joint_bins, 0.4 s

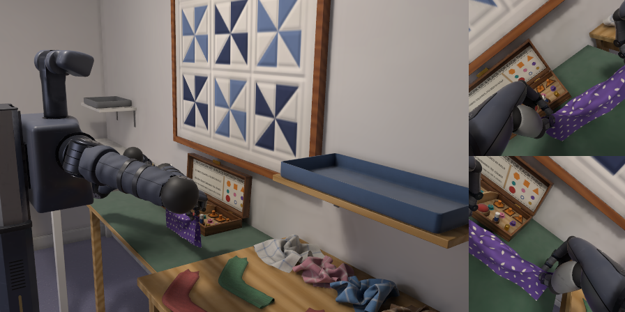R joints 71 67 -89 141 29 -68 82, 436 -188 148, 12 11 -99, 99 7 13, 0, tips 15 39 124, 16 53 125, 7 44 65, -10 43 58, -22 41 53. L joints 36 16 -56 129 7 -103 59, 442 -1 151, 12 -12 -99, -98 11 -14, 0, tips 16 -40 123, 17 -54 124, 6 -45 63, -10 -43 56, -22 -41 51. Torso joints 632. Base. Camera -282 -1462 705, 55 80 -23, 82 -57 1

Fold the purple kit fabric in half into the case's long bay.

138 122 127 127 132 123 130 0 128 128 128 128 128 128 128 128 128 128 128 128 128 128 128 133 131 135 130 135 126 124 0 128 128 128 128 128 128 128 128 128 128 128 128 128 128 128 128 128 128 128
